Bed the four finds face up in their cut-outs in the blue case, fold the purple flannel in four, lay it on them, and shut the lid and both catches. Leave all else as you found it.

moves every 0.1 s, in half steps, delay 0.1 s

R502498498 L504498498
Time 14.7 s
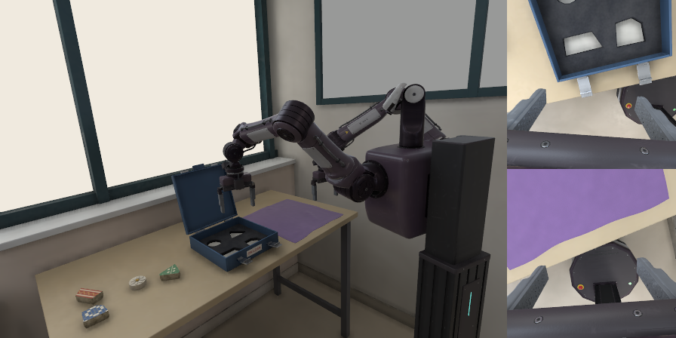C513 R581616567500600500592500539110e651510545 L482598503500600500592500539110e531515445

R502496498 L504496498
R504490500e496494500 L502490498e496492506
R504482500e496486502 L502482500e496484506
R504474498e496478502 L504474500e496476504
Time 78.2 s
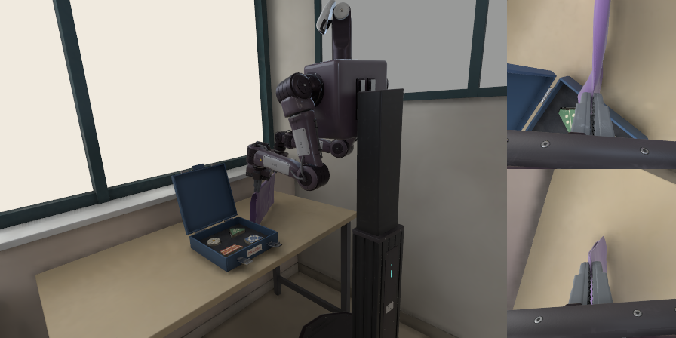C513 R530605658479596519592526472003e607561586 L502606572486596525594521472002e552567490

R571552478492500495500 L571552478490500495500
R563554480494500498500 L563554480492500498500e395478422
R555554483 L555554483494500502500e376468437
R553556481498500502500 L555558483496500504500e370464466
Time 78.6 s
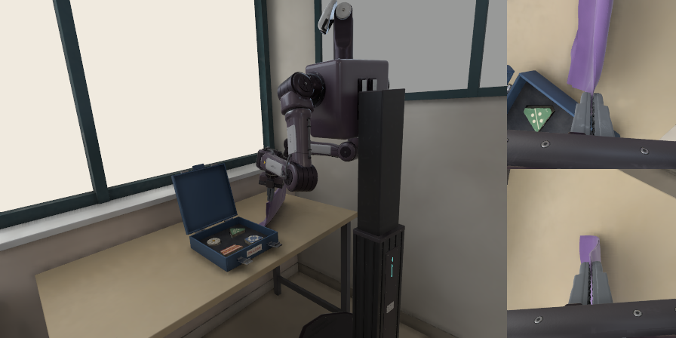C513 R544617654482597514593521471003e614565580 L517617567488598518594517471002e538563475

R557558480496500504500 L559560482496500504500e376466498
R561558482 L561558480496498506500e397474524
R561558482498500504500 L559558480496498506500e424484541
R559558480496498504500 L559560480494500506500
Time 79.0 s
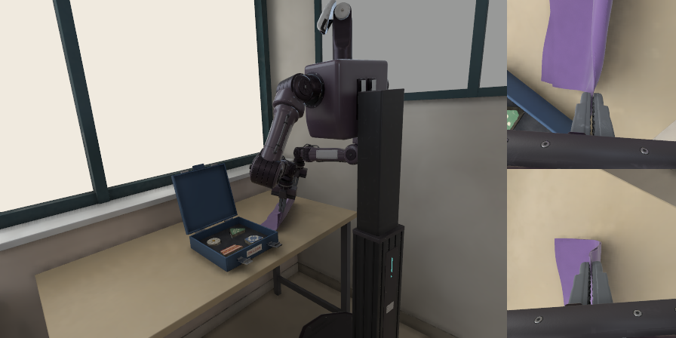C513 R556630650480597512593522471003e619567571 L529630563483598514594520472002e511556473

R559556480496498504500 L559558482494500506500
R559558480e519502477 L559558480496500506500
R559558480498500504500e521502483 L559556480496500506500
R553550483 L551550483496500506500
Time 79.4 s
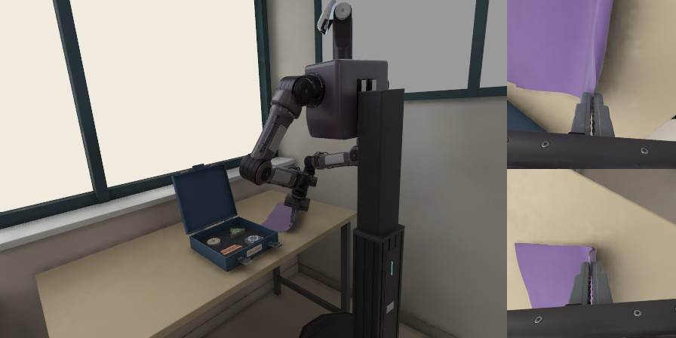C513 R569643645477597509593524471003e622568563 L541643559478597510593524471002e502556486

R541540485498500502500 L543540485496500504500
R526524492498500502500 L527522490
hold
L500500498
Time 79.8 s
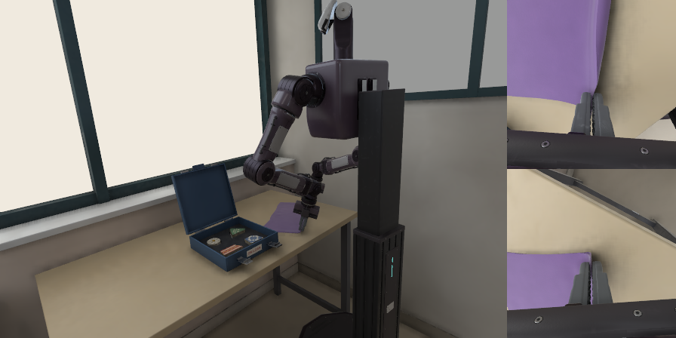C513 R577651643475596508592526471003e624568560 L549651557475596508592526471002e505559494

hold
hold
R502498498500500500517 L502500498500500500518
hold
hold
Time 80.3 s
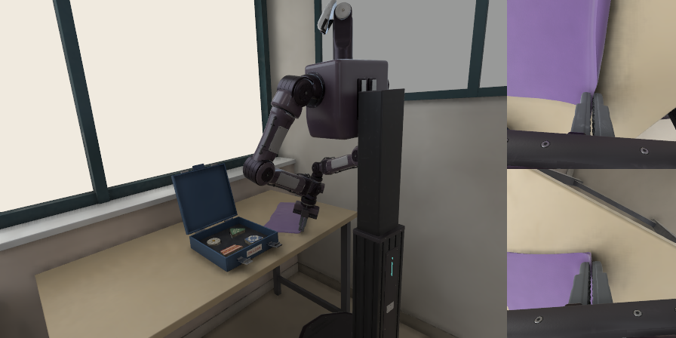C513 R576651643475597508592526471003e624568560 L549651557476597508592526471002e505559494

hold
L500498500
hold
R502498500500500500508 L502496500500500502507
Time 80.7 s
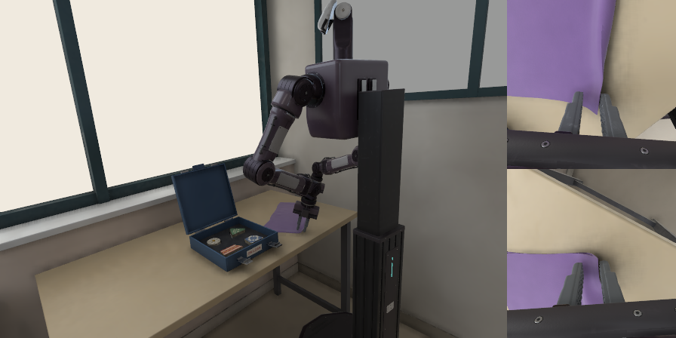C513 R576651643475597508592526471020e624568560 L549651557476597508592526471020e505559494

R506476498500498500500e510502497 L506476500500502500500
R507448492500494500509e517502487 L508448504500506498510
R502442468500474496500 L496444528498526496500
R490454442499448490508 L478456563496552494507
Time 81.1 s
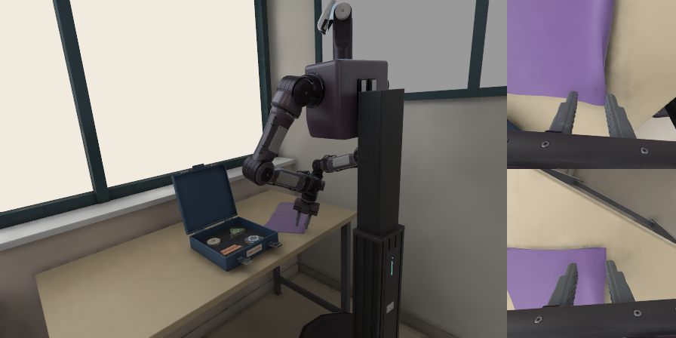C513 R577645643475597508593526473037e626568558 L549645557476597509592525469038e504559492

R480472429499432488500 L463472584494566492500
R475486425499426488507 L458484595491572491507
R478492427501424488500 L456492593491574491500
R478494427503424488507 L455492591490576493508
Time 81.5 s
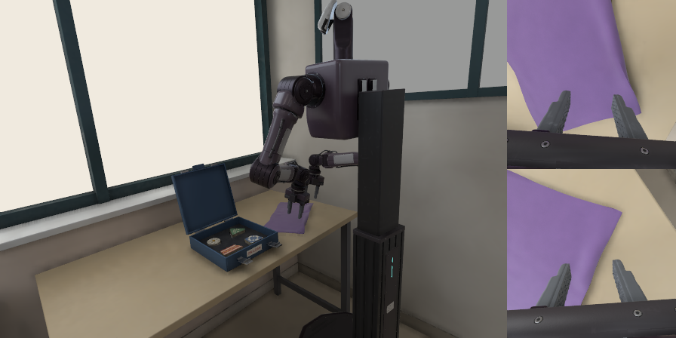C513 R573638628482598498597518518052e631568556 L542638575487598513568518429052e511562491

R478492427505426490500 L456490593490576497500e513508607
R478492429505426490507 L456490593490574497506e494490625
R478492431507426492500 L455490589488572499500
R476492433508428494504 L457490585488572499504
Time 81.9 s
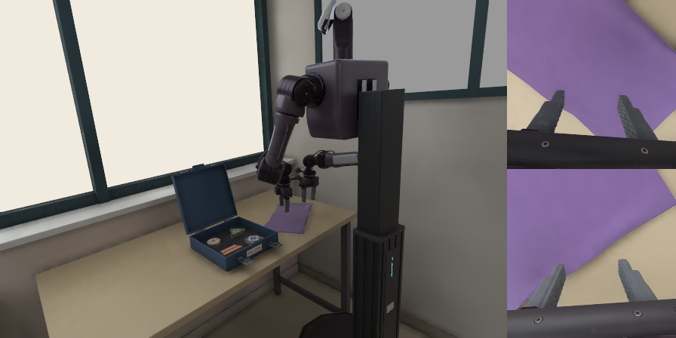C513 R568636613494600495572508569066e638569559 L532637595498600508519509402066e515564513

R480492443508442496500 L464490570490560501500
R485492457506456498500 L471490552494544502500
R494496474502474498500 L484494527496526502500
L494496506
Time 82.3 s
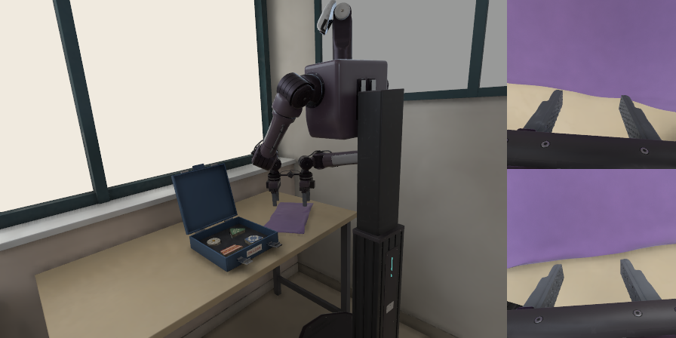C513 R564635601500600500534500594070e643568564 L524635612501600501473501404070e512555536

R500500496
hold
L500500498
R494518500502502500500 L502518496
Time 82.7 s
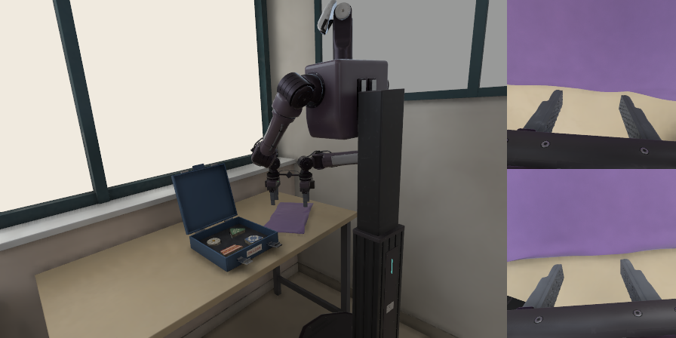C513 R564635599500600500530500595070e643568564 L523635613500600500469500405070e512554538

R488542501502504502500 L506542494500502500500
R490550501 L507550492
R494546498500502500500 L506544494502502500500
R496540498500502500500 L504540494
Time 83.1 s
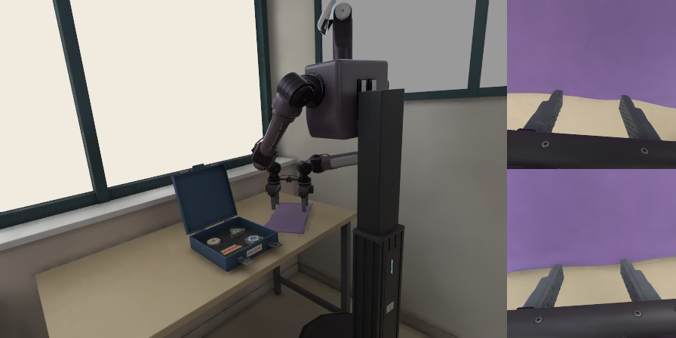C513 R562643600500600500532500595070e643568570 L524643612500600499469500405070e512554538

R498536498 L504536496
R500532498 L502532498
R500530500 L502528498
R500520498 L502518498
